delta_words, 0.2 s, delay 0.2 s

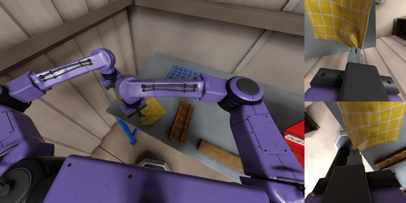R -76 476 235, 0 100 0, 78 0 63, 2. L -196 476 385, 0 100 0, -78 0 -63, 2. Base. Head 9 56. Camera 600, 0 83 56, 100 0 0

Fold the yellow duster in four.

R right 19 down 7 away 15 tipnear 2 tipleft 2 open 1 L right 18 down 7 away 15 tipnear 2 tipleft 2 open 1 E500499
